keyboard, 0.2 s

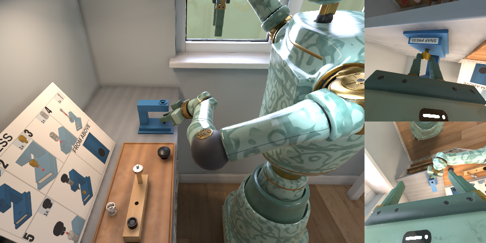R 110 182 722, 0 100 0, -7 0 -100, 110. L -70 537 721, -72 57 40, -49 -1 -87, 20. Base. Camera 589, 0 61 79, 100 -1 0

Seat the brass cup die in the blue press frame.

L> d1 f4 x20
